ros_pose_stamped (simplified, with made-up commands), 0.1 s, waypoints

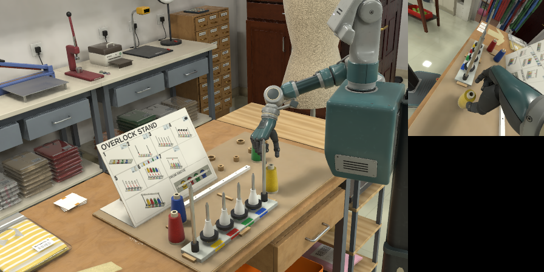R 392 -249 146, -26 9 -96, 31 95 1, 36, tips 15 12 124, 15 82 126, 6 44 74, -10 40 66, -21 39 60. Base. Camera -174 1250 941, 44 -80 -40, -89 -46 -6
pose: {position: {x: 0.3916, y: -0.2489, z: 0.1465}, orientation: {x: -0.153, y: -0.979, z: -0.024, w: 0.135}}
gripper: {position: 0.0364}
thumb: {thumb_x: 0.0150, thumb_y: 0.0115, thumb_z: 0.1245}
index: {index_x: 0.0153, index_y: 0.0820, index_z: 0.1259}
middle: {middle_x: 0.0065, middle_y: 0.0439, middle_z: 0.0741}
ring: {ring_x: -0.0098, ring_y: 0.0402, ring_z: 0.0661}
little: {little_x: -0.0214, little_y: 0.0387, little_z: 0.0596}
base: {forward: 0.0000, left: 0.0000, turn_left: 0.000}

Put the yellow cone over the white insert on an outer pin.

pose: {position: {x: 0.3915, y: -0.2483, z: 0.1095}, orientation: {x: -0.153, y: -0.979, z: -0.024, w: 0.135}}
gripper: {position: 0.0362}
thumb: {thumb_x: 0.0151, thumb_y: 0.0116, thumb_z: 0.1245}
index: {index_x: 0.0154, index_y: 0.0821, index_z: 0.1259}
middle: {middle_x: 0.0065, middle_y: 0.0439, middle_z: 0.0742}
ring: {ring_x: -0.0100, ring_y: 0.0401, ring_z: 0.0657}
little: {little_x: -0.0208, little_y: 0.0388, little_z: 0.0591}
